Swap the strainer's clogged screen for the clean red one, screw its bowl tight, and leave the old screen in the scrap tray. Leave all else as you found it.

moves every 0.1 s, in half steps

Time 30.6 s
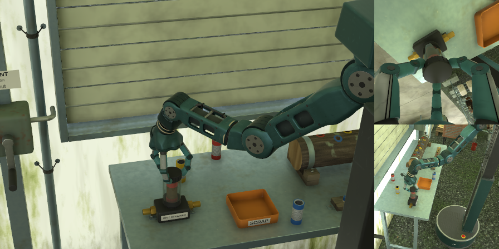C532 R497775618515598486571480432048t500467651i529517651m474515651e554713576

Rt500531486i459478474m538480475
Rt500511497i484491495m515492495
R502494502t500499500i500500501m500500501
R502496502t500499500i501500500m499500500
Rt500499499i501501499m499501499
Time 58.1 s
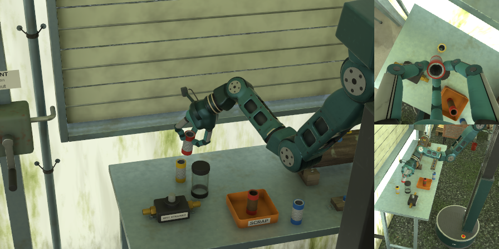C532 R510760643473591531594519528025t500476651i519511650m486508649e579725578

R451502400491480493500t501531482i469474473m519487488
R453506400489480493500t501531482i469474473m519487488
R456518407491480493500t501531482i469473473m519487488
R464548426493484493500t501531482i469473473m518487488
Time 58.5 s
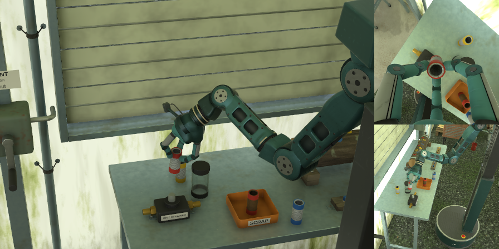C532 R500763623474594522591516539025t500476651i519511650m486508649e575726572

R473572449494490495500t501531482i469473473m518488488
R487572474t501531482i469473473m518488488
R497552492t501534479i466472469m522486485
R502528500t501536477i464471466m524484483
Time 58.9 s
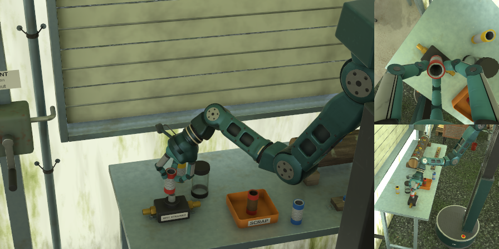C532 R498776618475595519590515542025t500476651i519511650m486508649e575727569

Rt501531482i469473473m517488489
Rt501531481i469473472m517488489
Rt501531481i469472472m517488489
Rt501531481i469472472m517488489
Rt501532481i469472472m516488489
R500500500498498498500t501532481i469472472m516488490
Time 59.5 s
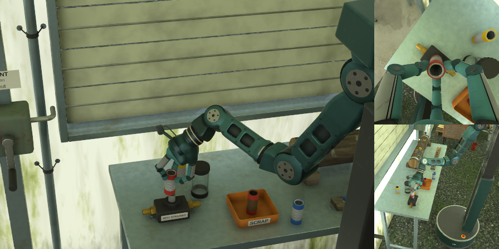C532 R498776618475595519590515542025t500476651i519511650m486508649e575728568

R500500500494498495500t501532481i469472472m516488490
R500500500493500491500t501532481i469472472m516489490
R502502500493500491500t501532481i469472472m516489490
R502508498495500493500t501532480i469471471m516489490
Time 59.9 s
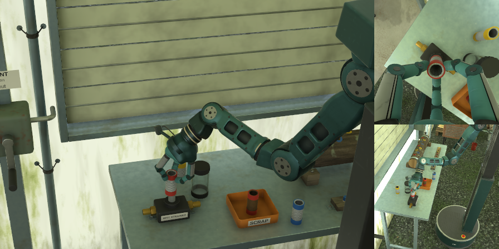C532 R498776618480597515590513542025t500476651i519511650m485508650e573726571

R502514500496500496500t501532480i469471471m515489490
R502514498t501532480i469471471m515489490
Rt501532481i469471472m515489491
Rt501532480i469471471m515489491
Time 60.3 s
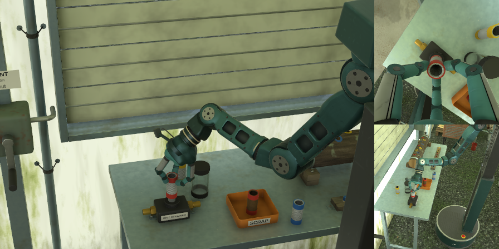C532 R498779618481597513590512541025t500476651i519511650m485508650e572725571

Rt501532480i469471471m515489491
R500502500t501532480i469471471m515489491
R500510500t501532480i469471471m514489491
R500522500t501533479i468470469m516488490
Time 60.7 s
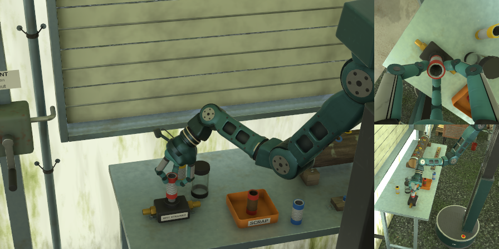C532 R498779618481597514590512541025t500476650i519511650m485508650e572725571

R500532500t501537476i465469464m520486486
R500538500t501540471i461468458m525483481
R500542500t501540471i460467455m527482479
R500540500t501538474i460467455m527482479
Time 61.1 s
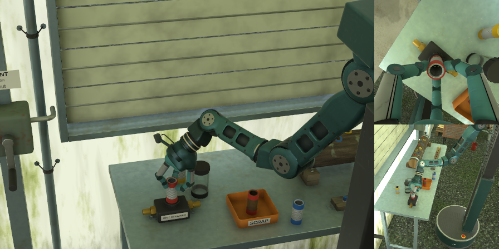C532 R498783618481597514590512541025t500476650i519511650m486508649e572725572

R500536498t500537476i458476462m538478463
hold
R498534500498500496500
Rm535480467
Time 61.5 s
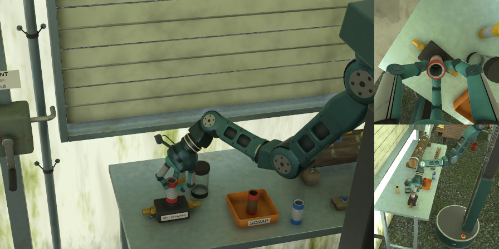C532 R499784618480597514590512541024t500476650i519511650m487507647e572725572

Rt500535479i460477467m533481471
R498528502t500517493i479488489m517490490
R496524502t500499500i499500500m500500501
R496518502i500500501m499501500
R496510502t500499500i501500500m498501501
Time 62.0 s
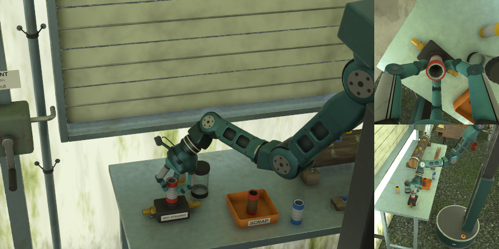C532 R499785618481597514590512541028t500473651i521512651m487508648e572725572

R496494502t500499499i501500499m498501500
R498484500t500497500i502501499m497501500
R500470498t500488501i510506501m486508503
R502456500t500483501i518511501m476514503
